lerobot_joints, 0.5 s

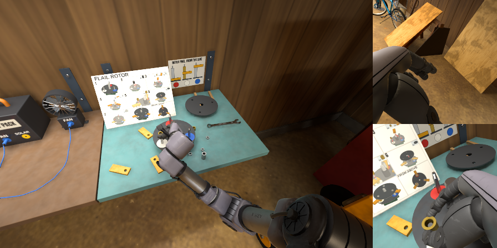R joints 13 14 116 -20 -85 101, 551 -416 136, 75 10 -65, 6 -100 -8, 8, tips 15 30 124, 22 61 125, 5 45 63, -12 43 56, -28 40 51. L joints 46 6 103 -55 -106 98, 538 459 345, 71 41 -57, 50 -87 0, 96, tips 15 12 123, 26 -105 124, 5 -106 125, -16 -106 122, -40 -102 103. Torso joints 401. Base. Head -58 45. Camera 203 -69 677, 37 -60 -71, -85 -53 0
{"right_j1.pos": 13.0, "right_j2.pos": 13.6, "right_j3.pos": 115.9, "right_j4.pos": -20.1, "right_j5.pos": -84.6, "right_j6.pos": 101.3, "right_grip.pos": 8, "right_thumb_x.pos": 14.8, "right_thumb_y.pos": 29.6, "right_thumb_z.pos": 124.1, "right_index_x.pos": 21.7, "right_index_y.pos": 60.5, "right_index_z.pos": 124.8, "right_middle_x.pos": 5.0, "right_middle_y.pos": 45.0, "right_middle_z.pos": 63.3, "right_ring_x.pos": -11.8, "right_ring_y.pos": 42.8, "right_ring_z.pos": 56.3, "right_little_x.pos": -27.6, "right_little_y.pos": 39.6, "right_little_z.pos": 51.1, "left_j1.pos": 45.8, "left_j2.pos": 6.0, "left_j3.pos": 103.3, "left_j4.pos": -55.4, "left_j5.pos": -106.0, "left_j6.pos": 98.4, "left_grip.pos": 100, "left_thumb_x.pos": 15.0, "left_thumb_y.pos": 12.0, "left_thumb_z.pos": 123.1, "left_index_x.pos": 25.9, "left_index_y.pos": -105.4, "left_index_z.pos": 124.4, "left_middle_x.pos": 5.0, "left_middle_y.pos": -106.2, "left_middle_z.pos": 125.3, "left_ring_x.pos": -16.1, "left_ring_y.pos": -106.3, "left_ring_z.pos": 121.7, "left_little_x.pos": -39.7, "left_little_y.pos": -102.0, "left_little_z.pos": 103.2, "t1.pos": 400.6, "forward.pos": 0.0, "left.pos": 0.0, "turn_left.pos": 0.0, "pan.pos": -58.2, "tilt.pos": 44.9}

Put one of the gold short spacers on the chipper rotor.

{"right_j1.pos": 12.3, "right_j2.pos": 13.4, "right_j3.pos": 115.4, "right_j4.pos": -20.4, "right_j5.pos": -83.5, "right_j6.pos": 101.7, "right_grip.pos": 0, "right_thumb_x.pos": 15.6, "right_thumb_y.pos": 37.0, "right_thumb_z.pos": 121.8, "right_index_x.pos": 21.1, "right_index_y.pos": 53.8, "right_index_z.pos": 122.5, "right_middle_x.pos": 5.0, "right_middle_y.pos": 45.0, "right_middle_z.pos": 63.4, "right_ring_x.pos": -11.8, "right_ring_y.pos": 42.8, "right_ring_z.pos": 56.4, "right_little_x.pos": -27.5, "right_little_y.pos": 40.2, "right_little_z.pos": 51.1, "left_j1.pos": 45.8, "left_j2.pos": 6.0, "left_j3.pos": 103.3, "left_j4.pos": -55.4, "left_j5.pos": -106.0, "left_j6.pos": 98.4, "left_grip.pos": 100, "left_thumb_x.pos": 15.0, "left_thumb_y.pos": 11.9, "left_thumb_z.pos": 123.1, "left_index_x.pos": 25.9, "left_index_y.pos": -105.4, "left_index_z.pos": 124.4, "left_middle_x.pos": 5.0, "left_middle_y.pos": -106.2, "left_middle_z.pos": 125.3, "left_ring_x.pos": -16.1, "left_ring_y.pos": -106.3, "left_ring_z.pos": 121.7, "left_little_x.pos": -39.7, "left_little_y.pos": -102.0, "left_little_z.pos": 103.2, "t1.pos": 400.6, "forward.pos": 0.0, "left.pos": 0.0, "turn_left.pos": 0.0, "pan.pos": -58.2, "tilt.pos": 44.9}
